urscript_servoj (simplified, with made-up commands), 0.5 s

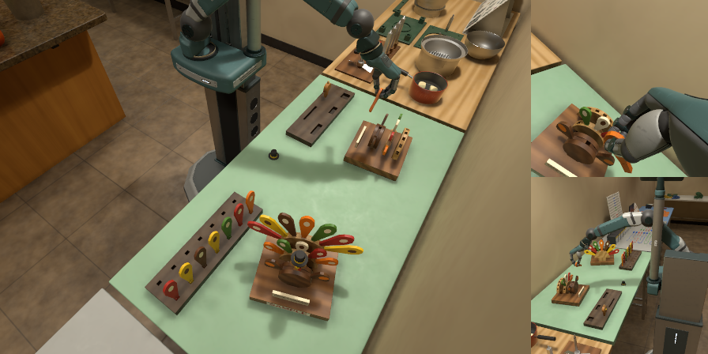R joints -99 38 75 29 6, -65 686 264, -7 0 -100, -7 100 1, 2, tips 16 37 124, 21 54 125, 4 54 126. Torso joints 728. Base. Camera 853 861 920, -50 -34 -80, -57 82 1
servoj([-1.7224, 0.6642, 1.3130, 0.5065, 0.1081])
rq_move(248)
set_thumb([0.016, 0.037, 0.124])
set_index([0.021, 0.054, 0.125])
set_middle([0.004, 0.054, 0.126])
set_torso([0.728])
set_base([0.000, 0.000, 0.0000])

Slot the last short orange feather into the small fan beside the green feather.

servoj([-1.7187, 0.6619, 1.3153, 0.5059, 0.1063])
rq_move(255)
set_thumb([0.018, 0.056, 0.116])
set_index([0.020, 0.043, 0.121])
set_middle([0.004, 0.046, 0.122])
set_base([-0.073, -0.002, 0.0627])
